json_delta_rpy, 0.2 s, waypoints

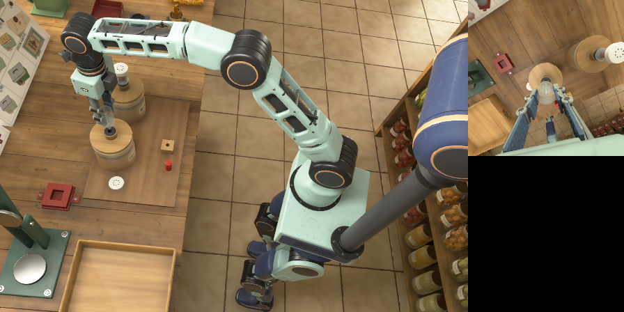R 645 17 253, 0 -1 -100, 0 -100 1, 36. Base. Camera 235 551 1147, 4 -51 -86, -95 -28 12

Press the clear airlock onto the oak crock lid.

{"arm": {"position": {"x": 0.1, "y": -0.2, "z": 0.2}, "rotation": {"roll": 0.1, "pitch": -0.2, "yaw": 0.0}, "grip": 0.19}, "base": {"forward": -0.2, "left": 0.0, "turn_left": 0.0}}
